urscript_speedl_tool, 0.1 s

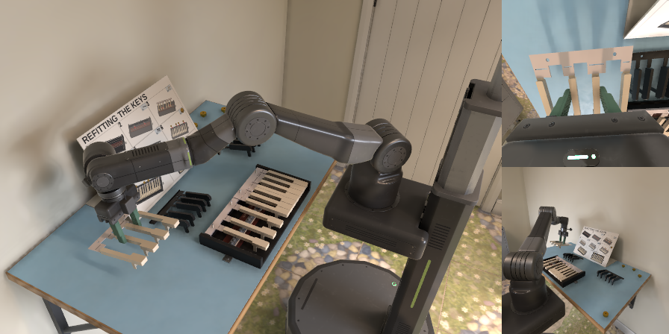R -311 901 841, 18 98 -9, 44 0 90, 53. Base. Camera 1004, 1 63 78, 100 -1 0

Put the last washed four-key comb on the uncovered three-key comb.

speedl(in_tool([-0.010, -0.003, -0.009, 0.00, 0.00, 0.00]), a=5)
rq_move(156)
set_base([0.000, 0.000, 0.00])
